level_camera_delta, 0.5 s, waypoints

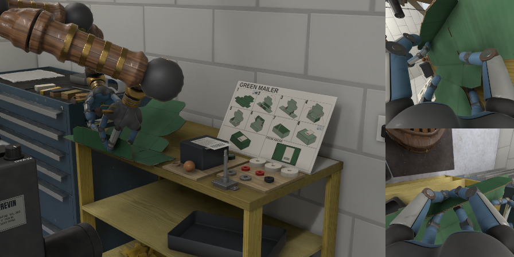R -285 535 1704, -41 89 20, 12 -16 98, 0, tips 0 -10 177, 13 -1 176, 0 10 178, -11 3 175. L -330 514 1912, 29 60 -75, -75 63 21, 76, tips 0 45 179, 98 0 179, 0 -50 179, -75 0 179. Base. Camera 573, 0 27 96, 100 0 0

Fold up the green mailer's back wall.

R500500499500500500499t497525482i486504492m498455457r533497474 L481490462516498481501t500500500i500499500m500500500r501499499 B500500500
